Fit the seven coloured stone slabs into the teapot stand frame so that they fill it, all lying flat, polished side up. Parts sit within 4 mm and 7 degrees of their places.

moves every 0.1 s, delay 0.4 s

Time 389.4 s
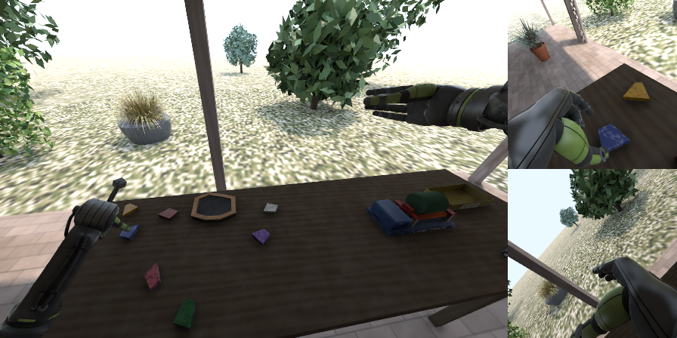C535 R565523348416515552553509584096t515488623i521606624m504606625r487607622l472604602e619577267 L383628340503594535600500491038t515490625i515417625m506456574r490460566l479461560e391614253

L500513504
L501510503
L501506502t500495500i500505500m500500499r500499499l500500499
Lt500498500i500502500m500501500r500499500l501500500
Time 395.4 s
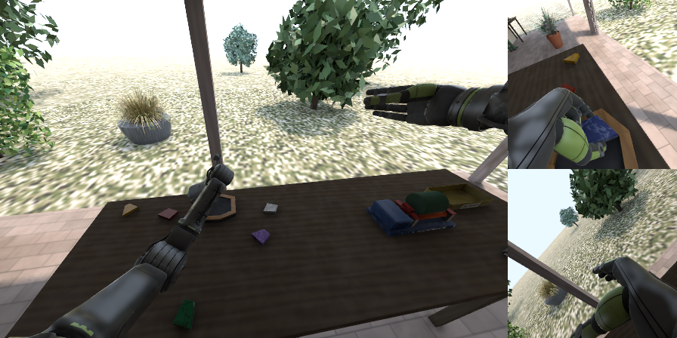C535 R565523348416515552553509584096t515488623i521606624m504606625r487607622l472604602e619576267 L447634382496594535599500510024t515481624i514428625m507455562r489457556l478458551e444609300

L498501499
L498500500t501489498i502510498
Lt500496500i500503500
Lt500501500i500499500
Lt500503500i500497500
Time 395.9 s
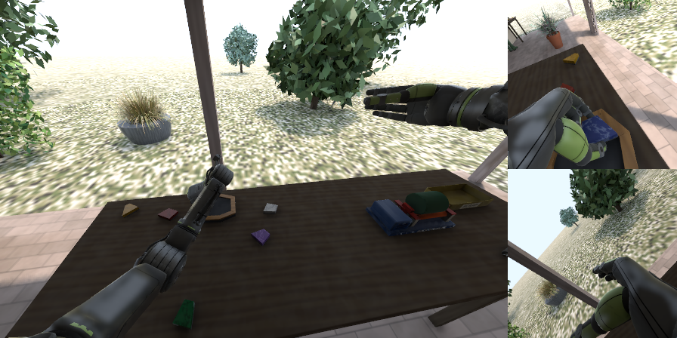C535 R565523348416515552553509584096t515488623i521606624m504606625r487607622l472604602e619576267 L446634382496594535599500510025t515481624i514429625m507455562r489457556l478458551e444609300

Lt500504500i500496500
hold
Lt500501500
Li500498500m500501502r500501501l500501501
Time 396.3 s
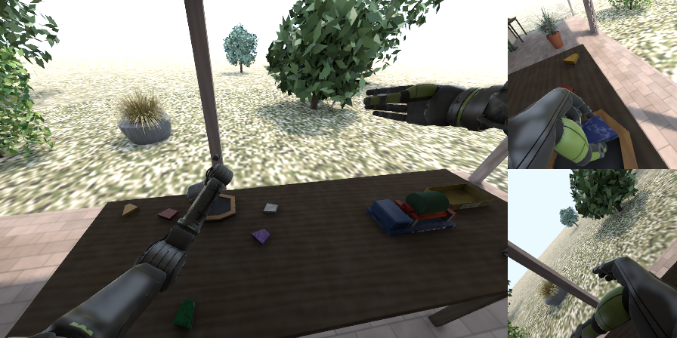C535 R565523348416515552553509584096t515488623i521606624m504606625r487607622l472604602e619577267 L446634383496594535599500510026t515483624i514428625m507455562r489457556l478458551e444609300

Li500498500
hold
Lr500500501
hold
hold
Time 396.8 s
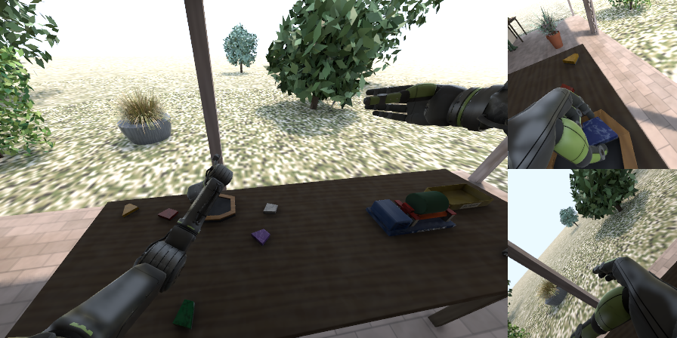C535 R565523348416515552553509584096t515488623i521606624m504606625r487607622l472604602e619576267 L446634383496594535599500510031t515486624i514424625m507455563r490458556l478459551e444609300

L500489499t500506500i500493500m500501504r500500503l501501502
L501478498499501500500m500500506r500500504l501502505
L505479495498506499500i500494500m500501507r500501503l501501505
L509486492497512499500m500500506r500500502
L513493490496516500500r500500502
L515498489495518500500i501499500r500500502l500500502
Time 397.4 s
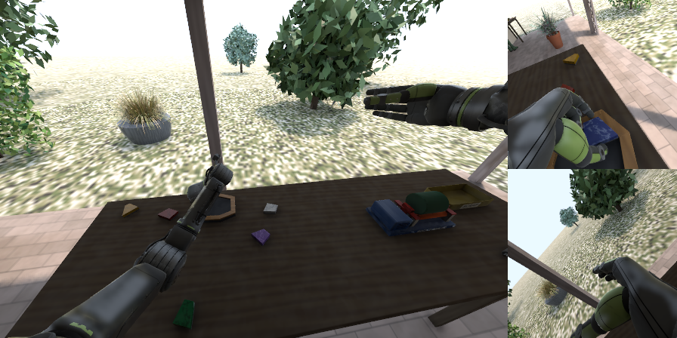C535 R565523348416515552553509584096t515488623i521606624m504606625r487607622l472604602e619576267 L446630382496594535599500510035t515488624i514419625m507456566r490459559l478460553e444608301

L515501489494518501500r500500502e491505495
L515501489495518501500r500500502
L515500489495518501500m500500501r500500502l501500501
L516500489495518501500
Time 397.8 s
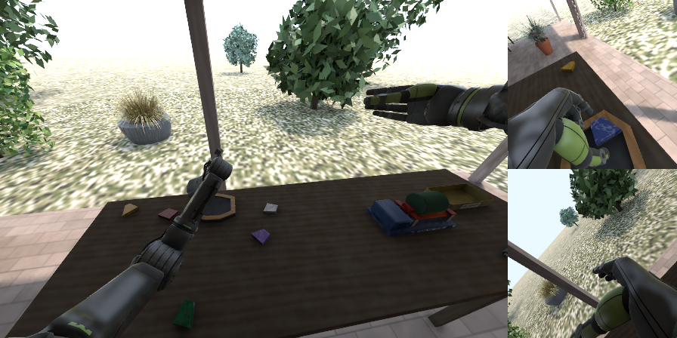C535 R565523348416515552553509584096t515488623i521606624m504606625r487607622l472604602e619576267 L450625380502595531600500495041t515492624i514415625m507457573r490459562l478460557e442609300

L516500489495518501500
L516501489495518502500r500501501
L516500489496518502500
L516500489496517502500
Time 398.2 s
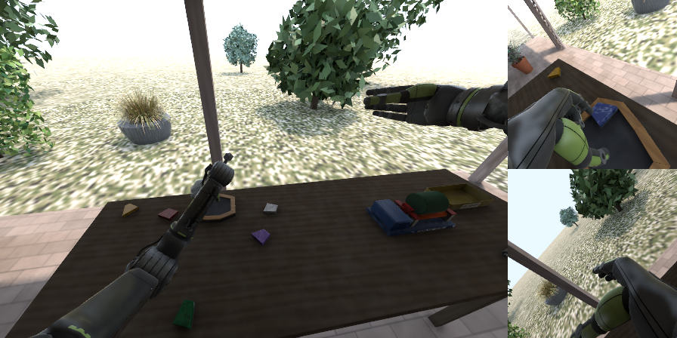C535 R565523348416515552553509584096t515488623i521606624m504606625r487607622l472604602e619576267 L457625375507597522595500468041t515492624i515415625m507456574r490459564l478461559e439611298

L516500489496517503500
L516501489496518503500
L516501489496518503500e494499499
L516501488497518504500
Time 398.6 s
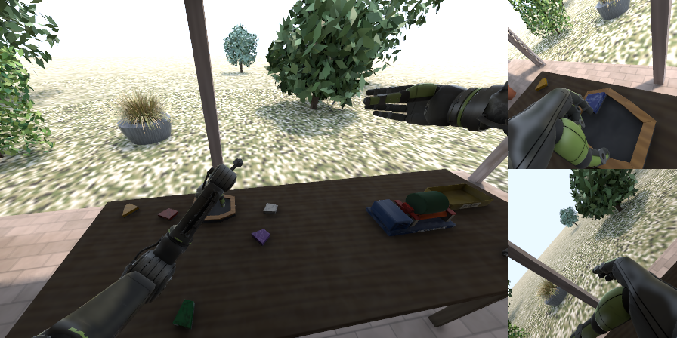C535 R565523348416515552553509584096t515488623i521606624m504606625r487607622l472604602e619576267 L464625370509599513582500443041t515492624i515415625m507456574r490460566l479461559e437613296

L516500488497518504500
L516500488497518504500
L516500489497518504500
L516500489498518504500
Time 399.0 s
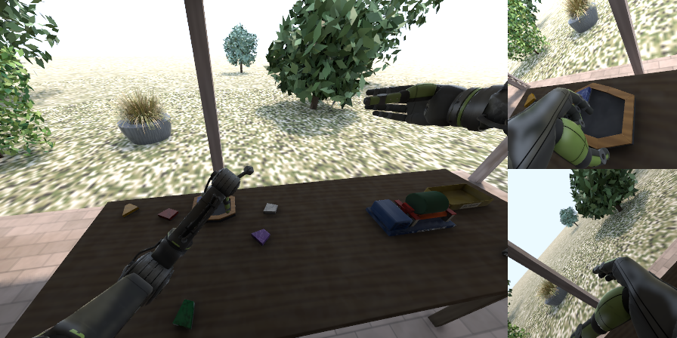C535 R565523348416515552553509584096t515488623i521606624m504606625r487607622l472604602e619577267 L472625364505600505562500422041t515492624i515415625m507456574r490460566l479461559e435613295

L516500488498518504500
L516501488498517504500
L517501489499517504500
L517501488499518505500
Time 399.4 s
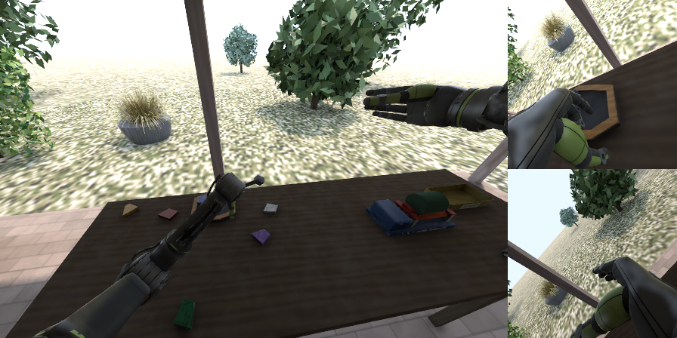C535 R565524348416515552553509584096t515488623i521606624m504606625r487607622l472604602e619577267 L478625360500600500541500409041t515492624i515415625m507456574r490460566l479461559e434613295

L517500488499518505500
L517500488500518504500e498497503
L516501487500518504500e497497503
L516501487500518505500
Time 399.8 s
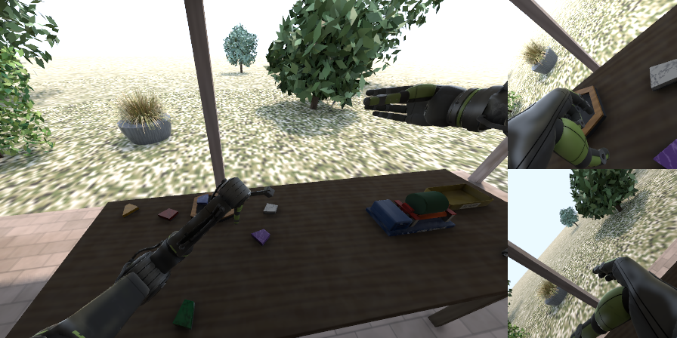C535 R565524348416515552553509584096t515488623i521606624m504606625r487607622l472604602e619577267 L486625354492600499512500401041t515492624i515415625m507456574r490460566l479461559e434613296

L517500488501518505500
L517500487501518504500
L516501487501518504500
L516501487501517504500
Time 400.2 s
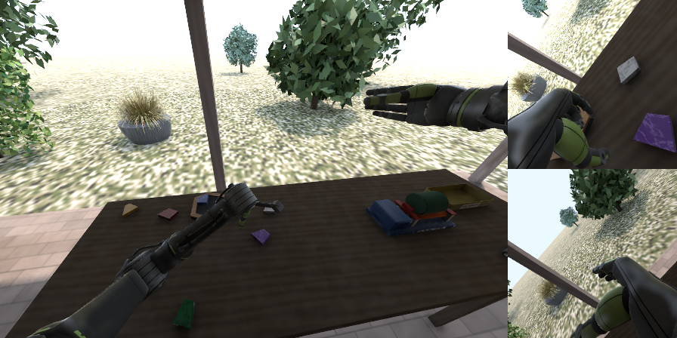C535 R565523348416515552553509584096t515488623i521606624m504606625r487607622l472604602e619577267 L493625349485599502488500401041t515492624i515415625m507456574r490460566l479461559e433612297

L516501488502517504500
L516501488502518504500
L515500488502517503500
L513500488502515503500
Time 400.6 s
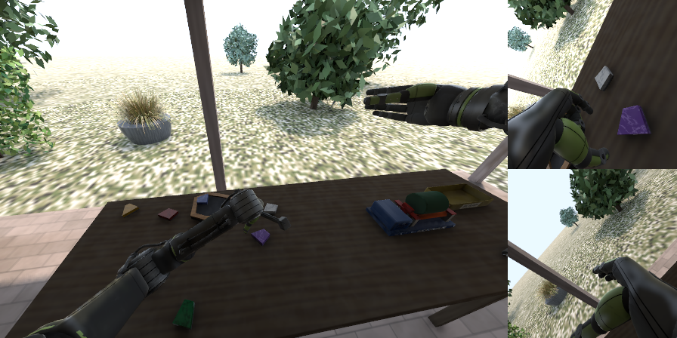C535 R565523348416515552553509584096t515488623i521606624m504606625r487607622l472604602e619576267 L500625344479597509462500408041t515492624i515415625m507456574r490460566l479461559e434611297

L510501490502512502500
L507502493502509502500
L503501496501505501500
hold
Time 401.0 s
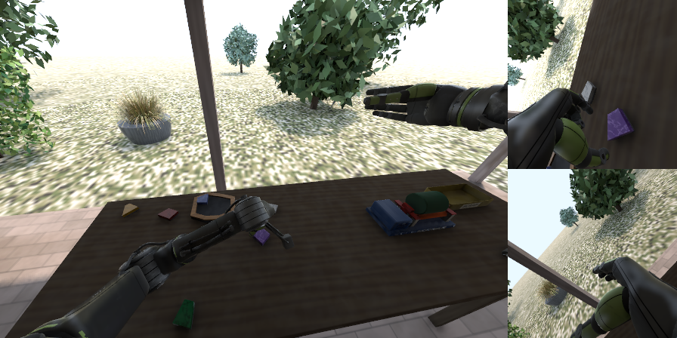C535 R565523348416515552553509584096t515488623i521606624m504606625r487607622l472604602e619576267 L508625339477595519437500423041t515492624i515415625m507456574r490460566l479461559e435610298

hold
hold
L500514502500500499500
L500526505500501498500
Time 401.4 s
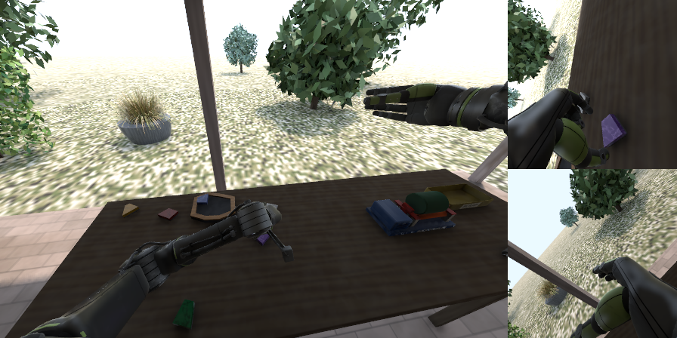C535 R565523348416515552553509584096t515488623i521606624m504606625r487607622l472604602e619576267 L510625337476594524428500430041t515492624i515415625m507456574r490460566l479461559e435610298

L498526505
L496519504t501499500i500501500e492502495
L496514503
L497509502t500499500
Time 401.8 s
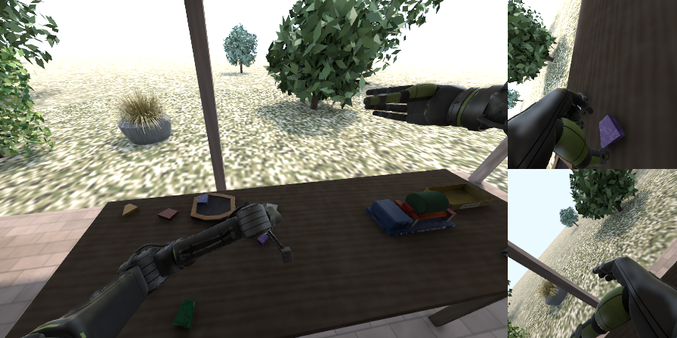C535 R565523348416515552553509584096t515488623i521606624m504606625r487607622l472604602e619576267 L511631338478595524428501431041t515492624i515415625m507456574r490460566l479461559e433612296

L498505500
hold
hold
Lt500499500i500501500
